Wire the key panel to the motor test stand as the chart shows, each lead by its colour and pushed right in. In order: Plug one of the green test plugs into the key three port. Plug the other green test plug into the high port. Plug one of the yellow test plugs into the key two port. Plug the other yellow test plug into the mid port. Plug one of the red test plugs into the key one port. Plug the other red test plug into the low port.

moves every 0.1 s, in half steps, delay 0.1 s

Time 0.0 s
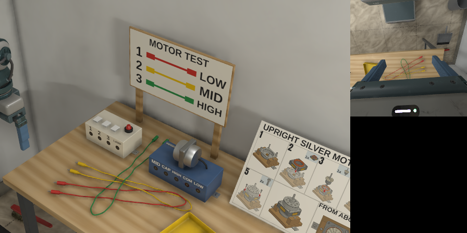C536 R409680456500600500417500556110e386620373

hold
B504500500
B514500500
B527500500
B540500500
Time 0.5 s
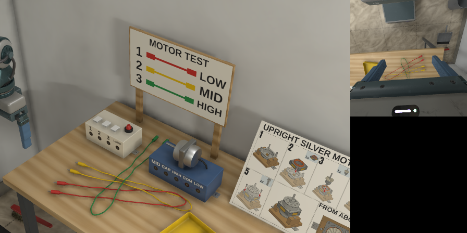C536 R411680459500600500417500556110e387620374

B551500500
B558500500
B562500500
B563500500
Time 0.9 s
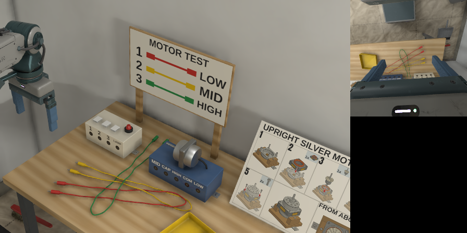C536 R423680478500600500417500556110e399620391

B560500500
B554500500
B546500500
B535500501
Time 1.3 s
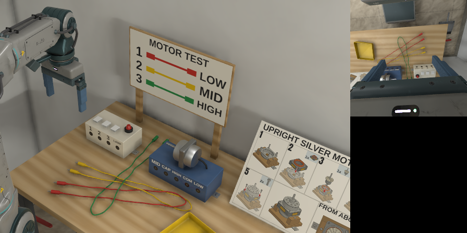C536 R437680499500600500417500556110e413620413

B522500501
hold
hold
R500502500500500500460 B500500500
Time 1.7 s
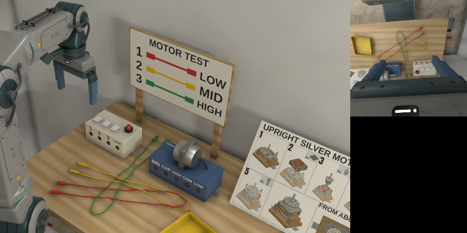C536 R442680505500600500417500556110e419620422

R511516515500500500460
R525532535503500499460
R539552554503498497460
R550570571503498497460
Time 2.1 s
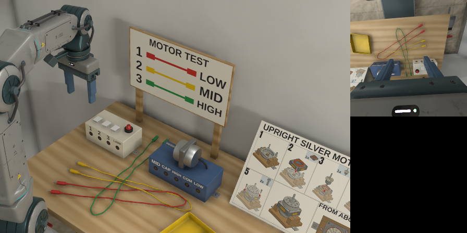C536 R445685510500600501417500556056e420620425

R560582583505498498483
R561584586506498496500
R560582583506498496500
R559584585506498496500
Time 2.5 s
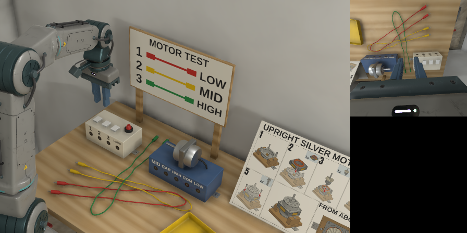C536 R457702527502600503416500555024e424622444

R561584586506498496500
R559582585506498496500
R559582585508498497500
R559584585508498497500
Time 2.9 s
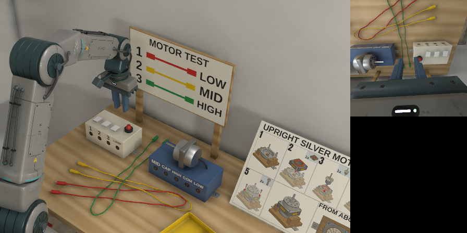C536 R470720546504600507416500554024e431630466

R559584585506498496500
R559584585506498496500
R558586583506498496500
R557590580506498496500
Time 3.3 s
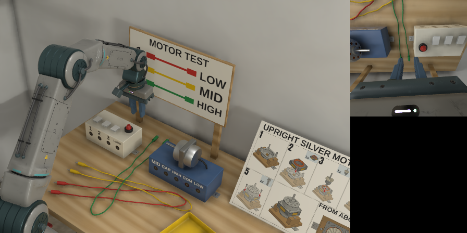C536 R483738564507599510415500552024e440644484

R552596576505496498500
R548598570507498498500
R538596556505498498500
R527588541505498498500
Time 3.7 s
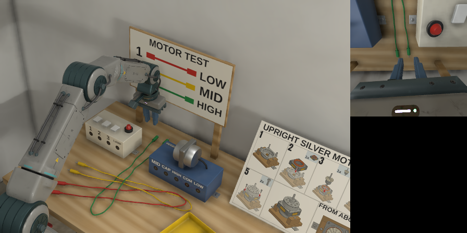C536 R494758579508599513414500551024e450664499

R514568525
R506546511
R501522503
hold
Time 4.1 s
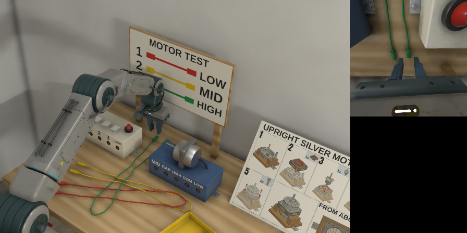C536 R497772583508599515414500551024e454676505

hold
hold
hold
R499522502499502497500
R499542502
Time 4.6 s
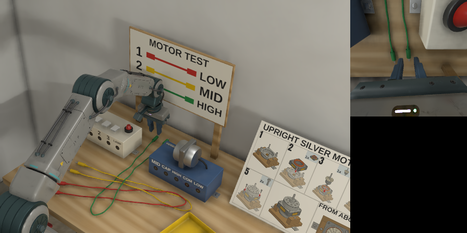C536 R497772584509598515414500551024e454677505

R499548502
R503538499
R501522498
hold
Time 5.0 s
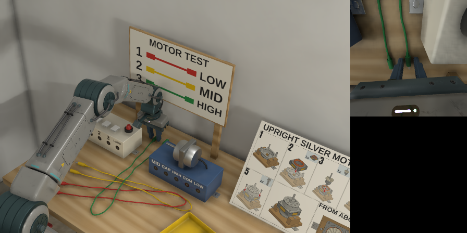C536 R497781584510598514414501551024e454682507

R500502500
hold
R500502500500500500476
hold
hold
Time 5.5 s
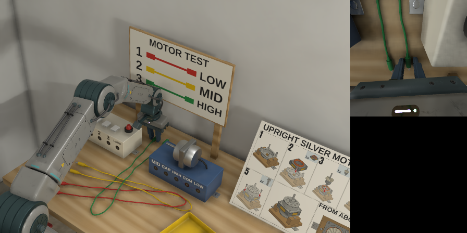C536 R497781584510598515414501551011e454682508

hold
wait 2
R500480500
R499454497501500503500
R496424481
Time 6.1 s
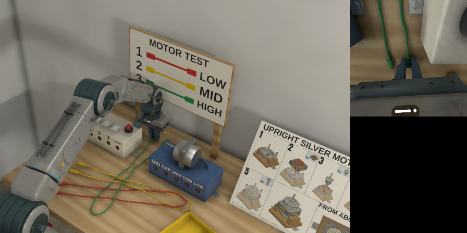C536 R497779584509598515414501551012e454682507

R494410461
R483424429
R472454401
R462478389498502499500
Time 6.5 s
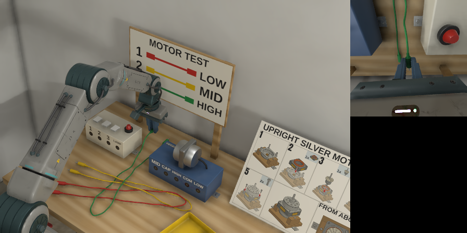C536 R494763572509598516414500551012e452665499

R451490389
R441496393499502502500
R433498397499502502500
R420500407
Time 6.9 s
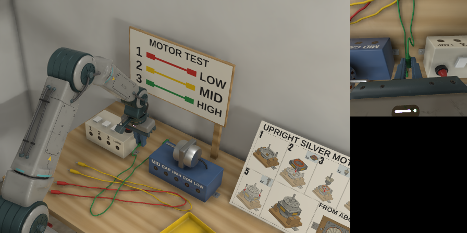C536 R483761549509598516415499552012e445646486

R407502425497504501500
R394504463498506499500
R388508501500506500500
R390516539500506500500
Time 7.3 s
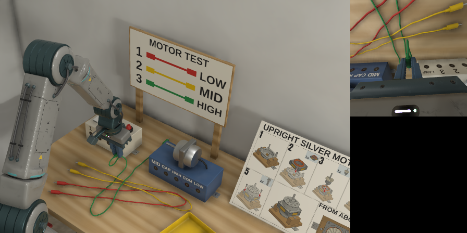C536 R462761536510598515416500555012e434637477

R405524562
R439540568499504502500e455542560
R473550564e478550562
R499544547e499542547
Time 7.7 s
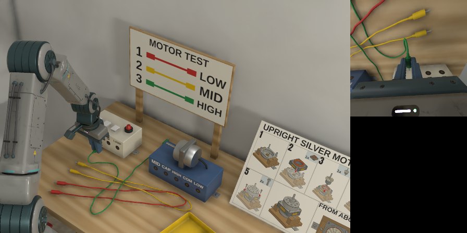C536 R445768549510599514418500558012e422642486

R508528529e508528529
R508512514e508514514
R503504503e505504504
R502500501501500498500e502500501
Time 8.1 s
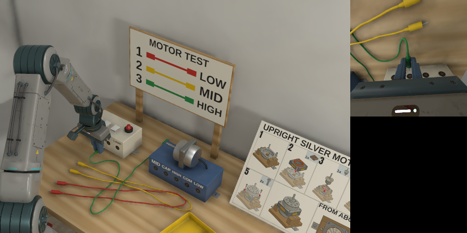C536 R446773554509599514418499558012e422648493

hold
R500500500
hold
R504500501497500501500
R506498507
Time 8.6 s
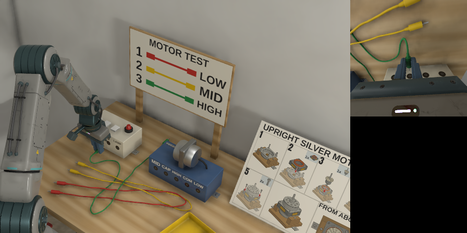C536 R446773554510598514419500558012e422648493

R507500509497500501500
R506500507
R508498507499500502500
R508498507497500501500
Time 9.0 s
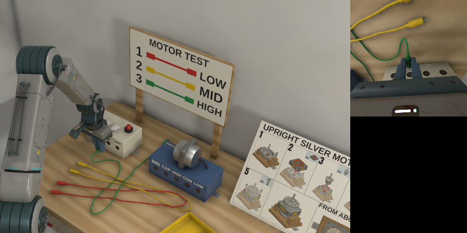C536 R447773556509599513419500558012e423649494

R508500507497500501500
R506500511
R507500509
R505500508
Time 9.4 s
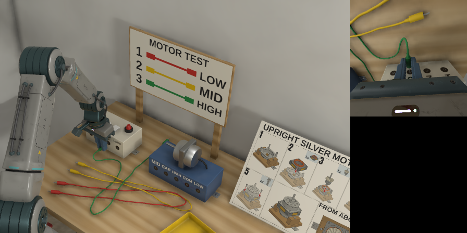C536 R449773558508599511419500558012e425651495

R505500508
R507500509
R509500510
R510500513
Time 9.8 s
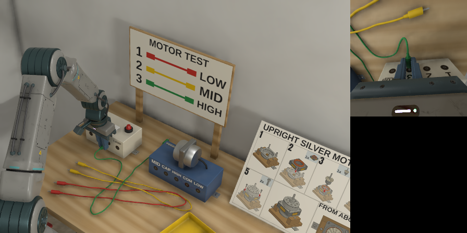C536 R450773559508599511418500558012e425652496

R512500513
R510500513
R513500516
R514500518
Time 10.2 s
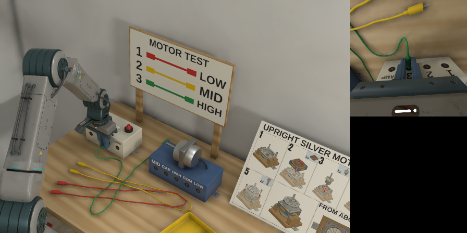C536 R451773561508599510418500558012e426653497

R512500518
hold
hold
R505500504
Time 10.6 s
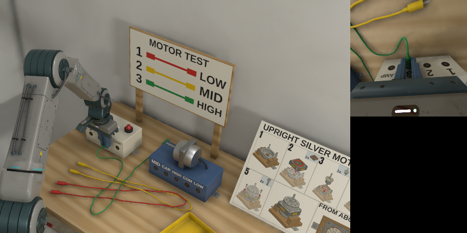C536 R451773561508599510418500558012e427654498

R499500497
R498500495
hold
hold
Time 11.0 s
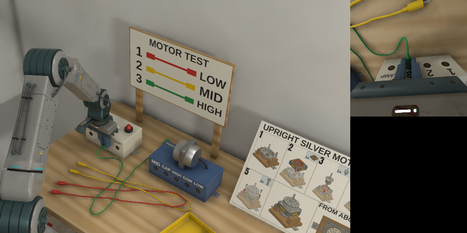C536 R451773561508599512418500558012e426653497

R501500496500500500512
hold
R501500498
hold
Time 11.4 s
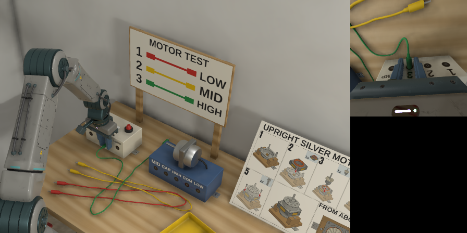C536 R452773561508599512418500558024e426652497

hold
hold
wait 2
R494482489
R492464476
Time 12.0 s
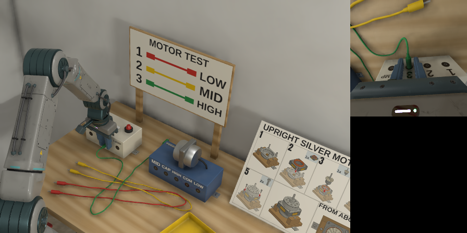C536 R451773561508599512418500558024e426653497

R510450452503498497500
R537448433506498496500
R568460426509498493500
R590478430512496492500
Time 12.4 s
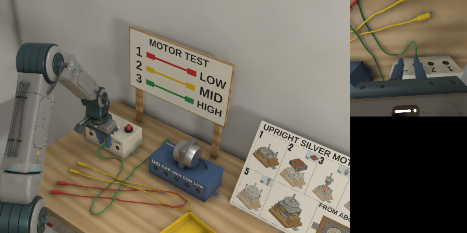C536 R454764552510598515418500557024e426643487

R605492455511496494500
R613496486511498494500
R608500527507498494500
R596502561504498495500
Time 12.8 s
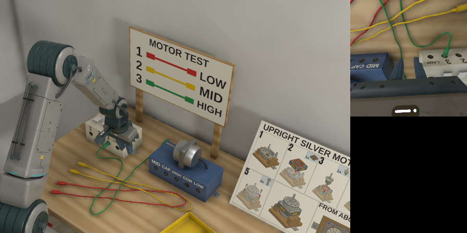C536 R475761542515596523417500555024e438639479

R582504586
R573508595
R567512599
R564518596
